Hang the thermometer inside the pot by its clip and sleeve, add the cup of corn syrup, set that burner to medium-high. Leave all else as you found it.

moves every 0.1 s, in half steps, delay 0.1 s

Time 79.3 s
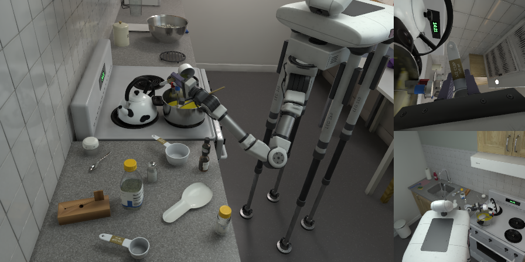C536 R483662576427482566489408462026e599718508

R498496506475500487500
R498496506468500483500e475422449
R497498508465500483500
R497498505464500482500
R497498505464500482500
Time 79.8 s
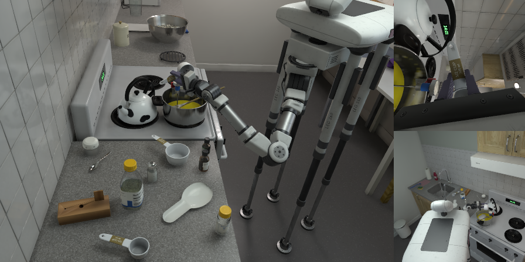C536 R483662578426505567479404484026e594703498

R497498505464500482500
R497500505465500483500
R498502503465500483500
R498502503464500482500
R498502503464500482500
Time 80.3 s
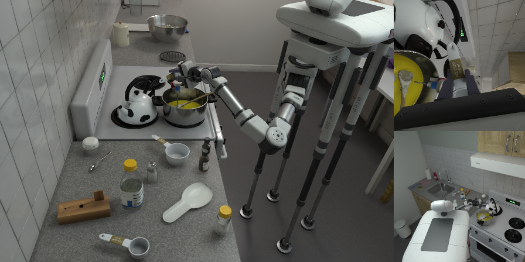C536 R482661579429537561464408515026e585681491

R499502502464500482500
R499504502464500482500
R499504502465500483500
R497502505464502485500
R494498513463506487500
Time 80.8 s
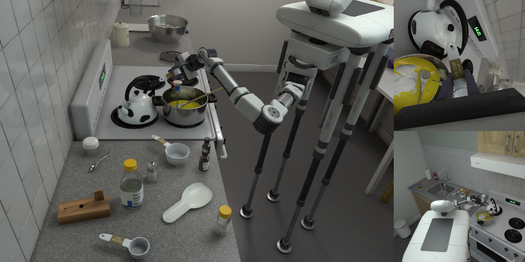C536 R482662580437564544451424542026e576658493

R487492523465514491500
R482486534468520493500
R477482540472526498500
R474478548474530502500
R473480550476532503500
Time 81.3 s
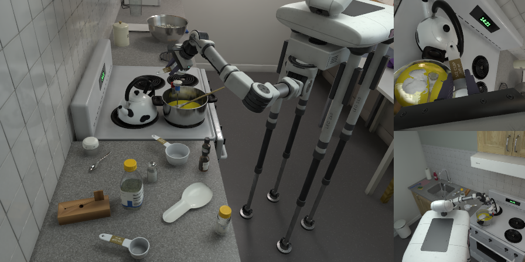C536 R478659587447580530454444569026e564641504

R473482550477532501500
R473488550477532501500
R473494550477530501500
R473502550476530503500
R473510550478532504500
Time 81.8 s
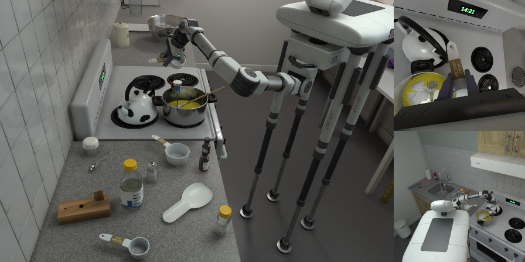C536 R471656600454585527478460589026e553634518

R473516550479532502500
R473524550477532501500
R473532550477532501500
R473538550476532503500
R472546548476532503500
